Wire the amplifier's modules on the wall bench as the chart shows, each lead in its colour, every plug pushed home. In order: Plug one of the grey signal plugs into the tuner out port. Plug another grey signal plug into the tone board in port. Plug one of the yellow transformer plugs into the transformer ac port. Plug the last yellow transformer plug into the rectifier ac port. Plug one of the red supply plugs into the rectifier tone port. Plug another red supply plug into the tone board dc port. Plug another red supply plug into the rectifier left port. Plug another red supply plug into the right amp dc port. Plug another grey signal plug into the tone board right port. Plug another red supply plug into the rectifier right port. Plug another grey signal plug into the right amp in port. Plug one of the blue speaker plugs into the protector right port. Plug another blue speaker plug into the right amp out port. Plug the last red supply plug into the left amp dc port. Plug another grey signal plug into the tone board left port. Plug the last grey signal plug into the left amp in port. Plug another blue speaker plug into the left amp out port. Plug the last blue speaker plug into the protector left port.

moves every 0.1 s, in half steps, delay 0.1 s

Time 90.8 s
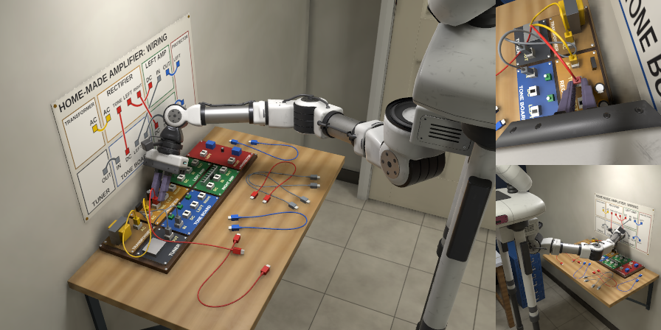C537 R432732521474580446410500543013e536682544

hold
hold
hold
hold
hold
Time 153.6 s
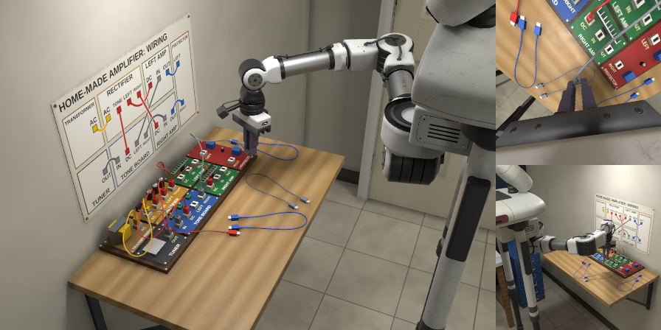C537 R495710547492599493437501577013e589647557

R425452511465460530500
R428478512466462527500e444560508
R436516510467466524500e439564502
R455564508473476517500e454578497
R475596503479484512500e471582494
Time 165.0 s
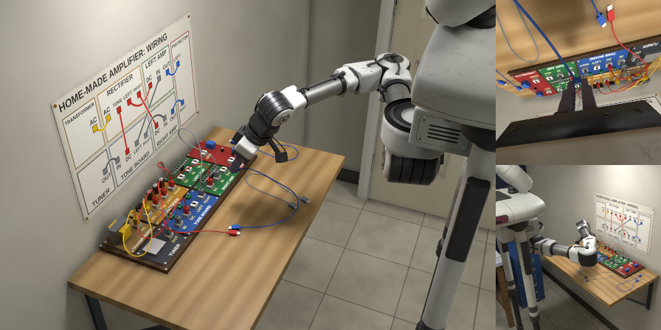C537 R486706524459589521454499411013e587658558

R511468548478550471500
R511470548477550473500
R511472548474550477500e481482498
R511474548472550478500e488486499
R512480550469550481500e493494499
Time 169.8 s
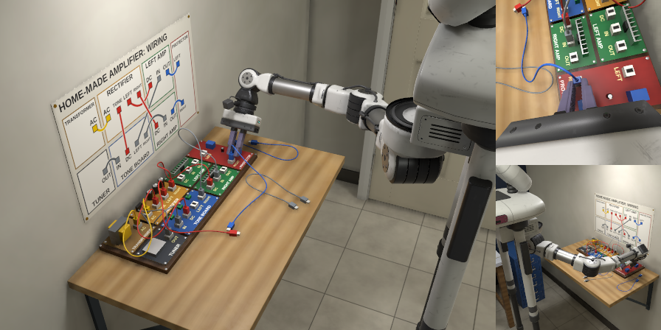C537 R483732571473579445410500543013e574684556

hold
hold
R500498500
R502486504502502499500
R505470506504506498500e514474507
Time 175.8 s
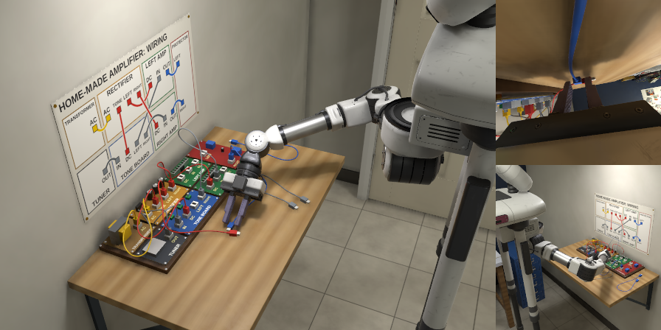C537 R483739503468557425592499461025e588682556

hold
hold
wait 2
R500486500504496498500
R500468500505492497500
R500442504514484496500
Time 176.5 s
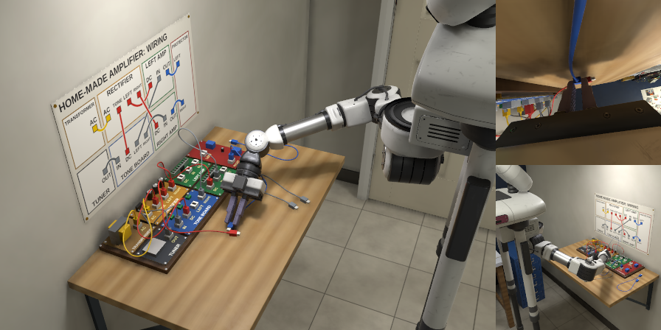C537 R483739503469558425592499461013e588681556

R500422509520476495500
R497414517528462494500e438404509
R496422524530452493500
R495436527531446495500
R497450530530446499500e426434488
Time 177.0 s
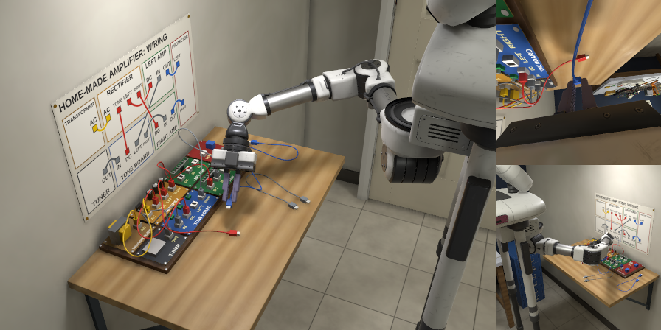C537 R483720506491573432599500487013e576662558

R496462533530444503500e436444486
R496470535529444504500e441450483
R496474535528444507500e453460484
R495476537527444510500e466460485
R495478537524444513500e476466487
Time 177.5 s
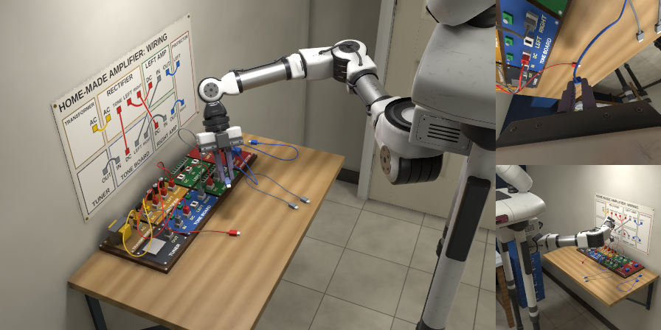C537 R482710515517588456593500536013e560648555

R495480537523444516500e489468490
R495478537522444518500
R495478537520444519500
R496478539516444521500
R496478539515442522500e530484503
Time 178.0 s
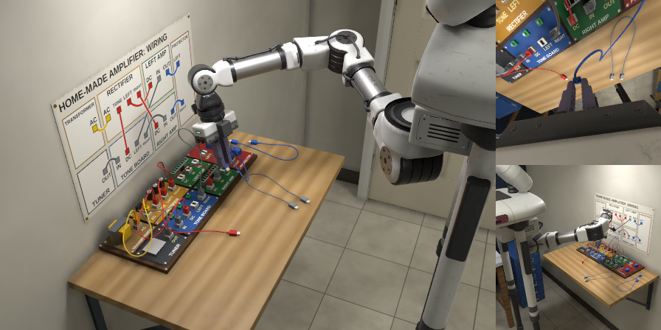C537 R480704524519597485564500577013e557641552

R496478539512444525500
R495478537510444526500
R496480539507444525500
R494480540505444524500e552512511
R494480540501444526500e556520511
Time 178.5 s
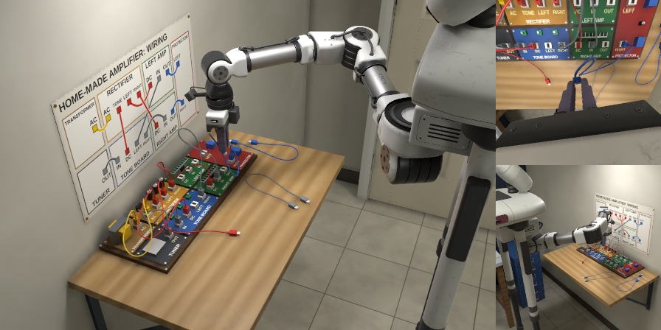C537 R480698534500600500518500598013e567640554

R496480539499442527500e556530511
R496482539497442526500e552540511
R495482542494442525500
R495486542490444525500
R495490542489444523500
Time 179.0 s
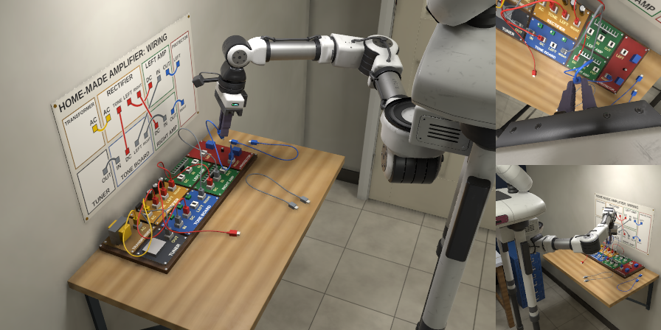C537 R478693545478597493467500594013e580648557

R494498540486442522500e504558505
R496512539485442520500e495558503
R495540537482444519500e485564500
R496570533482448517500e471572498
R497598526482458513500e469576495
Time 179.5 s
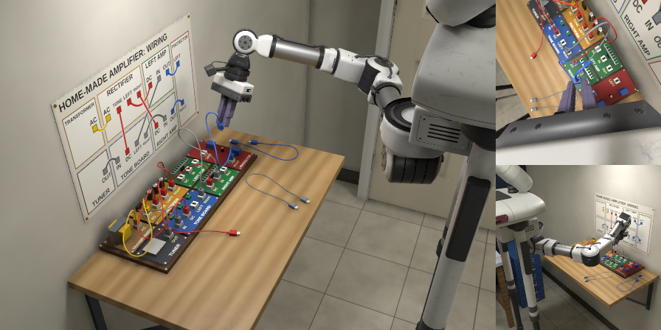C537 R477695555470589466425500566013e581664558

R497610517485470509500e478570490
R500606509490480507500
R500590504495488504500
R501564502496494502500
R500540500498498501500
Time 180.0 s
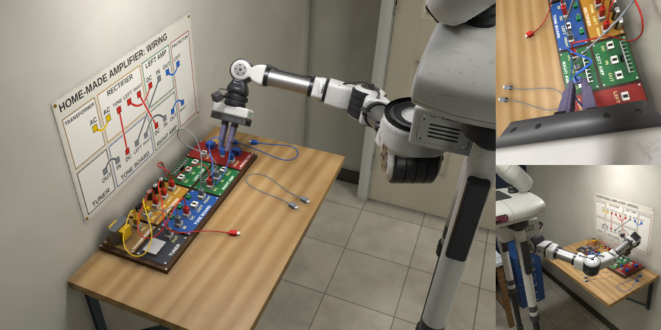C537 R477721559474582448411500545013e575682556

R500520500
hold
hold
hold
hold
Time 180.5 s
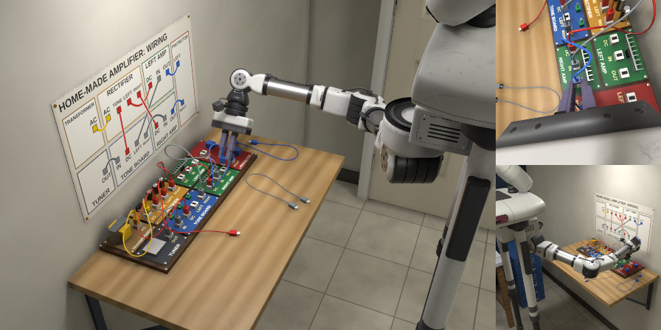C537 R477726559474581447410500544013e575685555

hold
R499506498500498500500
R497512499
R497516499
R500514500
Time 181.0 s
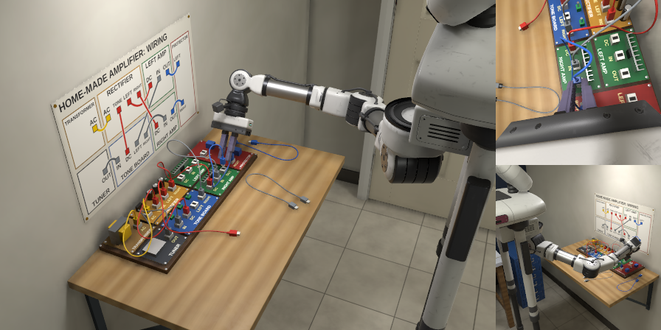C537 R477727559475581447410500543013e574686555

R500514500e500500500
R501514502
R500514500
R500516500
hold
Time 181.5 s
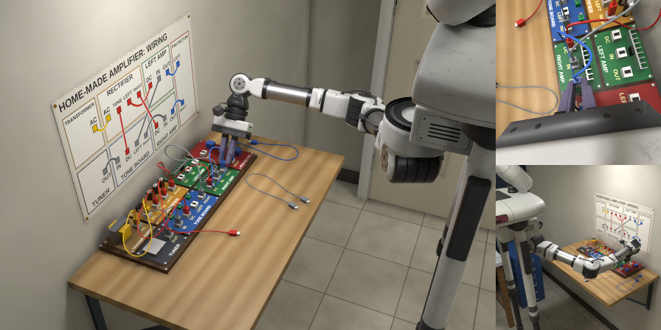C537 R477730559475581447410500543013e574686555

hold
hold
hold
R500516500
R500522500
R500526500
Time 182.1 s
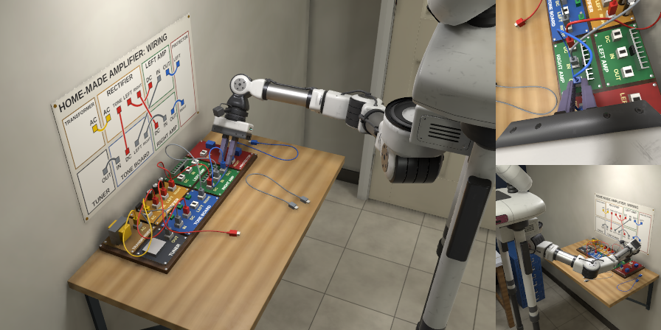C537 R477731559474580446410500543013e574687555

R498526501
hold
hold
R498512501503500496500
R500504500503500496512
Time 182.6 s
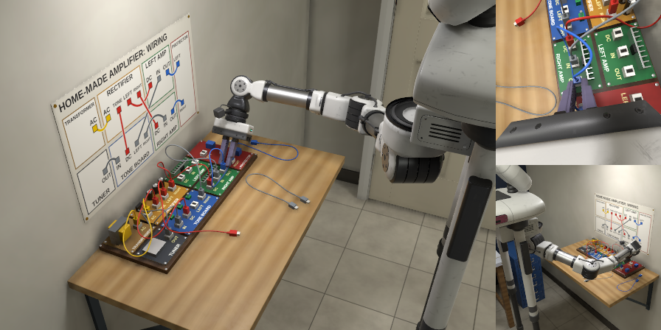C537 R477732559474580446410500543013e574688554

R500502500
hold
hold
R500498500
R502486504502500499500
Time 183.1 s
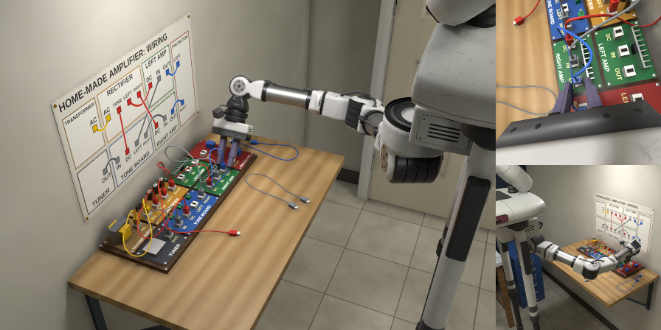C537 R477732559475581447410501543025e574688554

R503470507504502498500e505478506
R507442510507504497500e510460511
R510416513511506495500e513444514
R511396510514510493500e513434514
R511390506520514491500e517422512
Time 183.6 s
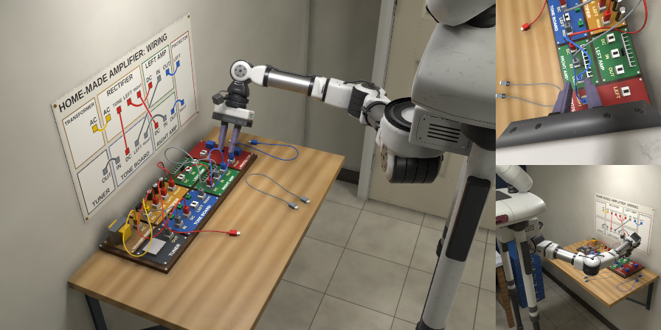C537 R479718562476585453411501546025e576680556

R510400489526522485500e513416509
R506416471532528478500
R499448452535534475500
R495478438535538470500e478418495
R491498429532540470500e451424490
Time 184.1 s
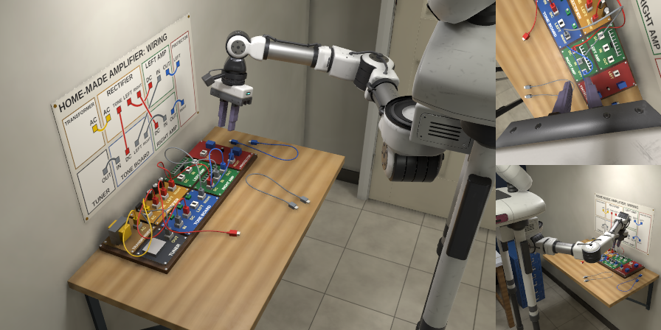C537 R480698555484597482425500566025e578659558

R490508423529540467500e431432484
R491514418528542465500
R490516417524542462500
R490516417522542461500
R489518415519542460500e381482454
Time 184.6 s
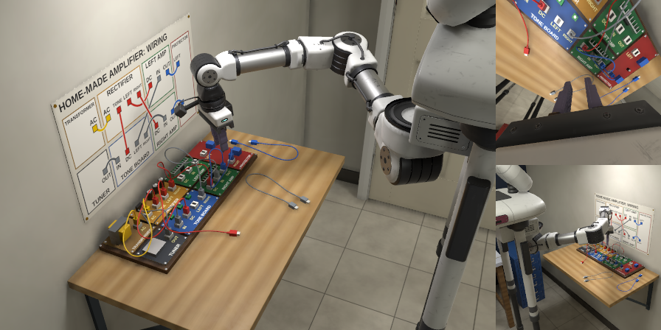C537 R477700535514599508454500589025e559643553

R489522415515542457500e383478442
R488524413511542457500e385482434
R488526413509542458500e394490430
R491534414506542457500e401510429
R492554417502540457500e408528430
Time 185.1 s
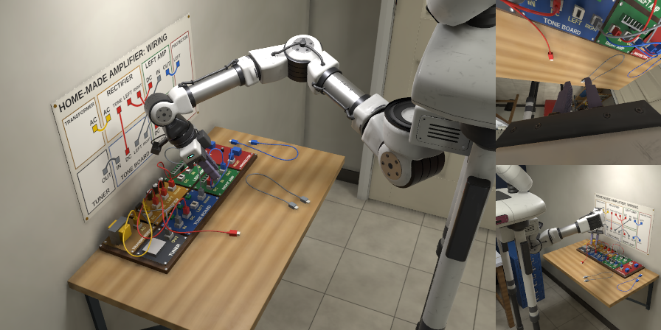C537 R474706512553585506490499599025e530638538

R495572427499536461500e423556443
R500586447498528468500e447574463
R505588469498518477500e465576477
R507570486499510487500e482558489
R505544496499504494500e493534494
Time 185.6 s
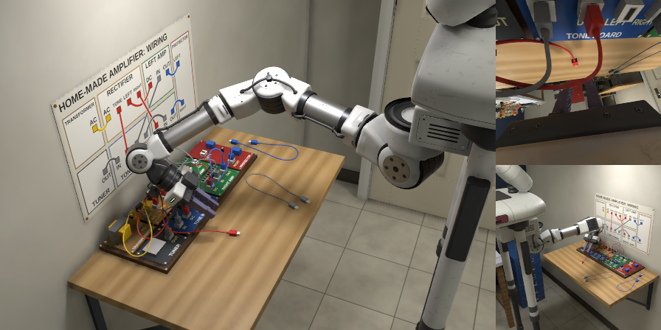C537 R474726498575566490515499599025e512653526

R502522499e499514498
hold
hold
hold
R509502500
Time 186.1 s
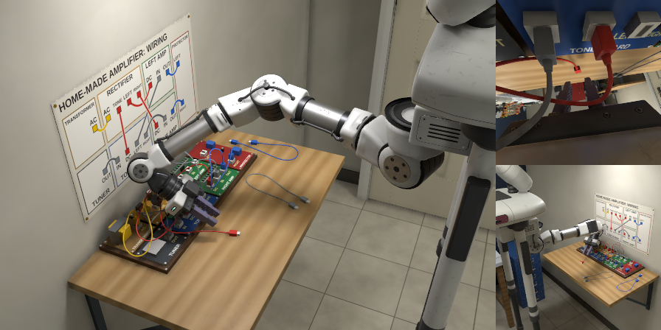C537 R474730498575565489516499599025e511657525

R522508499
R538518496498498501500
R548528493498496501500
R541534494
R527534496e506510508
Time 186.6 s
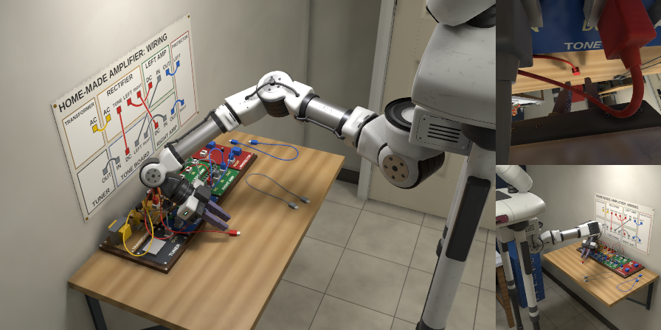C537 R482734497575565490514499599025e514657529

R514528498499500498500e500506500
R505518497e496508497
R502508499
hold
hold
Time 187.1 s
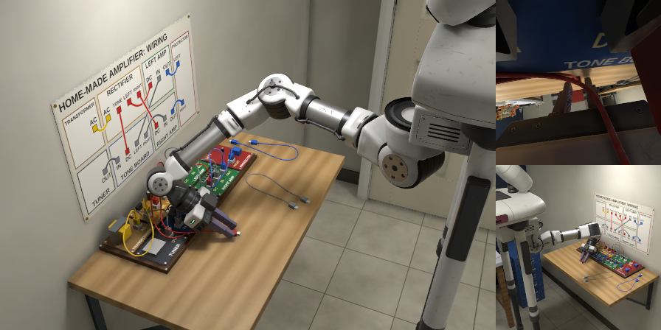C537 R485739496576564490514500599025e515659530

R500500500500500500475
hold
hold
hold
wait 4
R498488501500500504500
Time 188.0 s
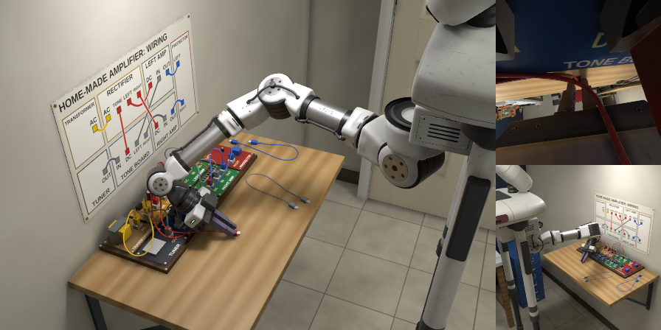C537 R485739496576565490514500599013e515659530

R497472504501500511500
R495446513504498522500
R490428525504496533500e550416532
R481414544505492544500e567400535
R476412562504488551500e584404538
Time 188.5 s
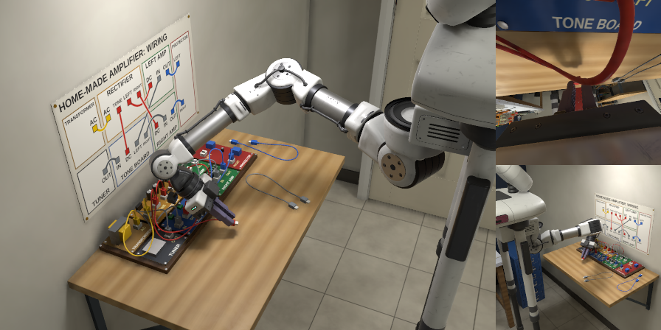C537 R484729499565575492512499599013e521649535

R473416574502482556500e602430547
R474426581500476557500e611466554
R475436583498470556500e616504559
R477444584495466555500e618516553
R481454582493464552500
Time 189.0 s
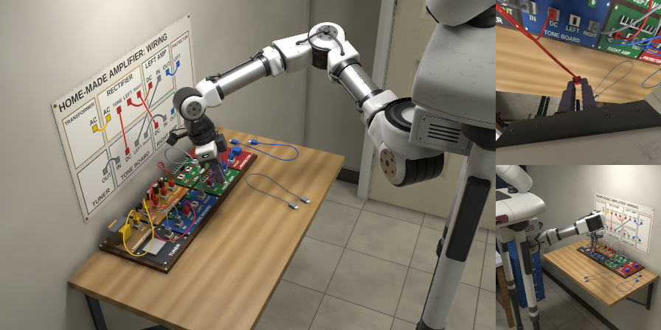C537 R477709517522597501494500600013e547635547

R482462579490462549500
R478470576485458544500
R474474576485456543500
R469482576481452540500
R465490576479450536500e521576512
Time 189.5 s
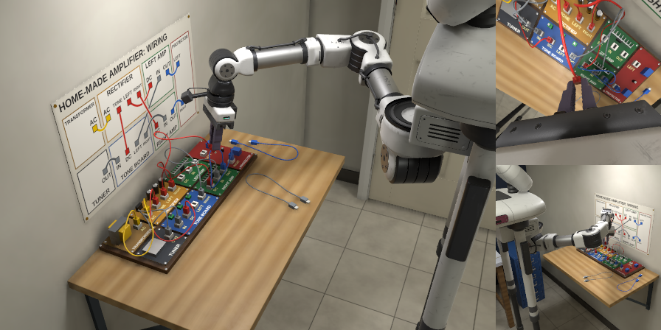C537 R472699538481598491459501591013e572645556

R456502576479448530500
R448512573479448525500
R443528567479448521500
R444544559481452516500
R452572544482460513500e395542470
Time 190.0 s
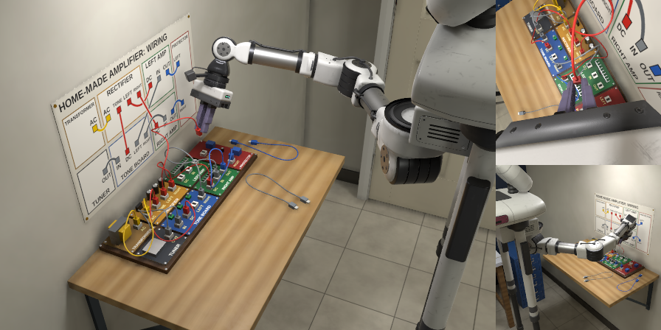C537 R461700557468585459422501563013e565664557

R460596528484470512500e404544465
R469604499488482508500e433550470
R472594469493492503500e467552478
R475562452496498502500e495540489
R478532448e503524496
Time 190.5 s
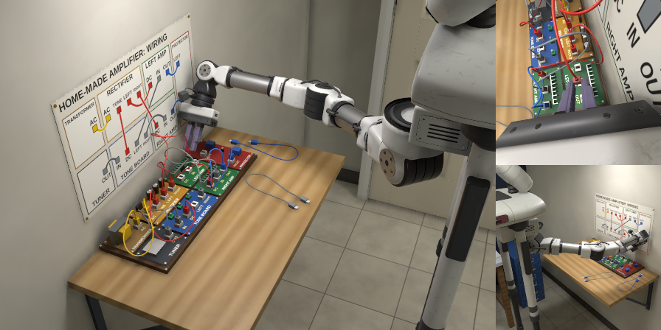C537 R451722561472576441410501543013e544677549

R482512457
R484504466
R488500479
hold
hold
